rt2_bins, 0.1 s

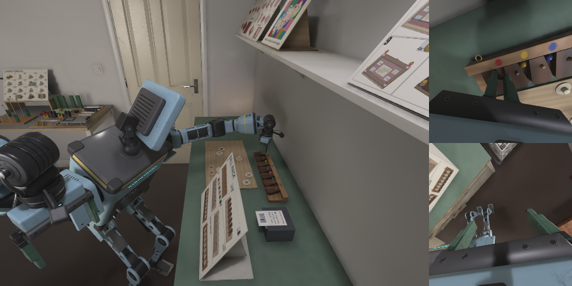R 376 -381 385, 0 0 -100, 0 -100 0, 110. L 541 657 67, -2 0 -100, -2 -100 0, 14. Base. Camera 794 -489 793, -41 76 -51, 88 47 0

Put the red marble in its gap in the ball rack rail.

0 128 128 128 128 128 128 0 128 128 125 128 128 128 255 128 128 128
